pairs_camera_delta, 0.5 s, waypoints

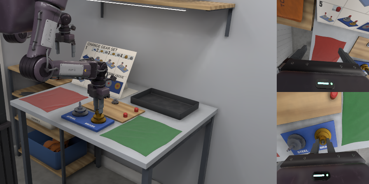R -192 85 1432, -5 93 36, 73 28 -63, 24. L -442 -234 1802, -5 93 35, 87 21 -44, 110. Base. Camera 674, 5 -93 -36

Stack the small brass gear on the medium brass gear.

R: position x=+0 y=+0 z=+0 grip=+20 | L: position x=+0 y=+0 z=+0 | base forward=+0 left=+0 turn_left=+0.0
